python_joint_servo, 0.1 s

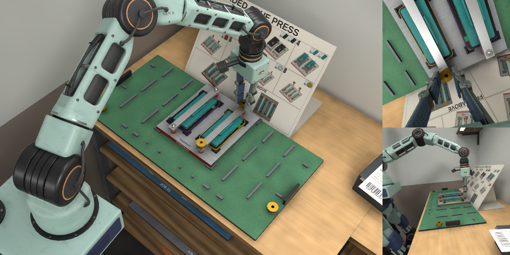R joints -10 58 -39 73 37 62 165, 627 -124 81, 0 0 -100, 32 95 0, 27. Torso joints 410. Base. Camera -250 -516 1137, 52 34 -78, 56 -83 1
arm.servo_j([-0.178, 1.012, -0.683, 1.276, 0.648, 1.076, 2.886])
arm.gripper.move(0.027)
torso.move(0.410)
base.move(0.000, 0.000, 0.000)

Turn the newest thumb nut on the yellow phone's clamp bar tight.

arm.servo_j([-0.178, 1.013, -0.685, 1.274, 0.648, 1.080, 2.896])
arm.gripper.move(0.018)
